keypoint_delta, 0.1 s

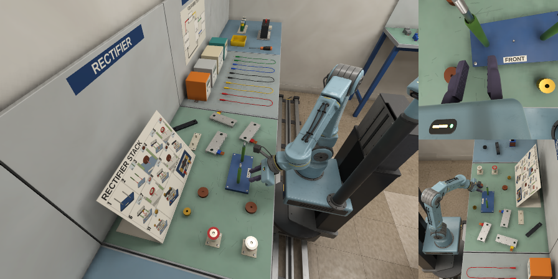R 158 710 487, -72 68 12, 17 0 99, 32. Base. Camera 1684, -2 73 69, 100 3 0

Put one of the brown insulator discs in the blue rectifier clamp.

R500500500500500500500500500 B500517500
